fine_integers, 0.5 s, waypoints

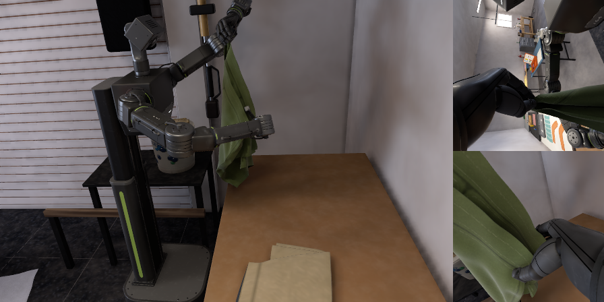R 498 -96 359, -70 52 -50, 60 80 0, 53, tips 13 8 105, 17 74 106, 3 72 105, -10 72 102, -23 70 93. L 427 -28 687, 25 -64 -73, 84 52 -17, 0, tips 14 -39 102, 16 -48 106, 4 -43 104, -10 -41 102, -23 -42 92. Base. Camera 637 -1392 888, -16 89 -43, 99 14 -8
49813,-9630,35874,-6685,-20099,-3810,5268,1255,766,10467,1739,7407,10564,348,7181,10526,-1049,7231,10230,-2256,7024,9299,42716,-2786,68669,11400,22284,-6575,0,1369,-3896,10218,1628,-4794,10557,403,-4314,10414,-1046,-4057,10217,-2317,-4249,9214,0,0,0

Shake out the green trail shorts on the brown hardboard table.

49731,-9531,35895,-6814,-20048,-3849,3976,1281,1386,10474,1736,6771,10566,350,6604,10528,-1049,6653,10230,-2281,7054,9180,42651,-2818,68705,11402,22276,-6575,0,1503,-5264,9541,1672,-3477,10026,417,-3950,10221,-1045,-4119,10215,-2310,-4246,9214,0,0,0
